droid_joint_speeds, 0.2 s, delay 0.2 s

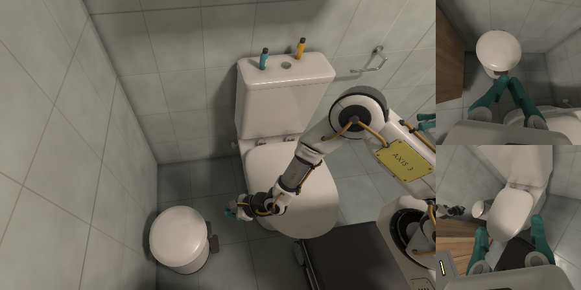R joints 1 11 -6 145 -86 -49 -124, 381 -72 819, 40 70 -59, 65 -67 -35, 72. L joints 32 63 -25 118 6 -36 -147, 255 568 610, 18 67 -72, 96 -27 0, 0. Torso joints 498. Camera 13 636 1357, 57 -8 -82, -14 -99 0

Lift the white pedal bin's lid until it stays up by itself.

[-0.03, 0.00, -0.03, 0.01, 0.02, 0.00, -0.02, 0.00, 0.00, 0.01, 0.00, 0.01, -0.01, -0.01, 0.01, 1.00, -0.089]
